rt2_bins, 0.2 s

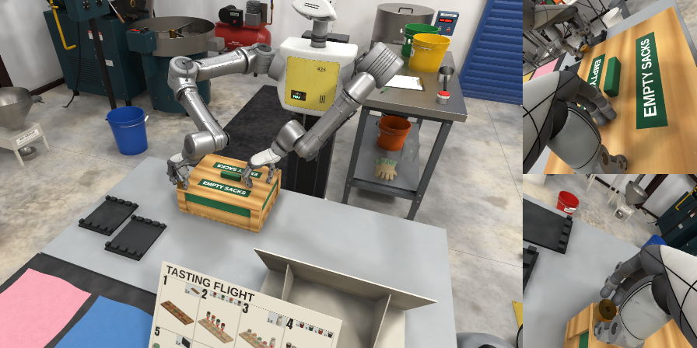R 670 -334 131, 0 0 -100, -37 -93 0, 31, tips 15 26 134, 26 74 135, 6 73 136, -11 46 61. L 547 -74 128, 1 -1 -100, -44 90 -1, 49, tips 13 -18 133, 24 -83 135, 7 -83 135, -11 -84 131. Base. Camera 1509 256 918, -76 -25 -60, -33 94 2

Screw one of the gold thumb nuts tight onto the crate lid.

0 128 128 128 128 128 128 147 128 128 128 128 130 128 129 129 128 128 127 130 128 128 128 128 128 128 137 128 128 128 129 128 128 128 128 128 128 128 128 128 128 128
